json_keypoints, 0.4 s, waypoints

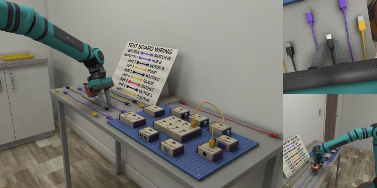R 677 -202 787, -22 -40 -89, -88 48 0, 22. Camera -285 -760 1199, 88 35 -31, 37 -93 0
{"arm": {"points": [703.8, -153.8, 894.3, 695.6, -211.6, 787.4, 659.1, -191.5, 787.4]}}

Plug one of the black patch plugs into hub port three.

{"arm": {"points": [702.8, -153.5, 883.8, 695.1, -211.2, 776.9, 658.4, -191.3, 776.9]}}
